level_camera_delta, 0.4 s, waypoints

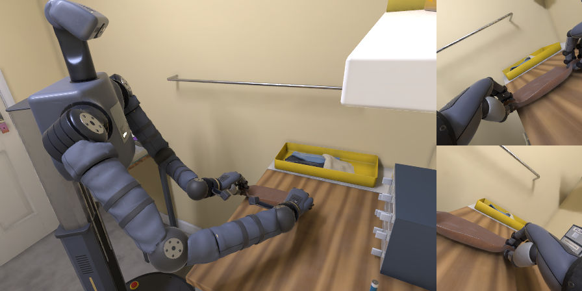R 219 609 719, 21 84 50, 55 -53 65, 0, tips 15 44 123, 22 55 125, 4 55 125, -12 46 120, -27 50 108. L 49 608 820, 48 84 27, -53 52 -67, 0, tips 15 -46 122, 22 -57 125, 4 -54 125, -12 -55 120, -28 -61 109. Base. Camera 768, -4 44 90, 100 8 0

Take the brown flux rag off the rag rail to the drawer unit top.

R503497503500500500506t501490501i499504500m500505500r500513501l499510501 L503498503500500500508t500512502i499497500m500494501r499494501l500498500 B500500500
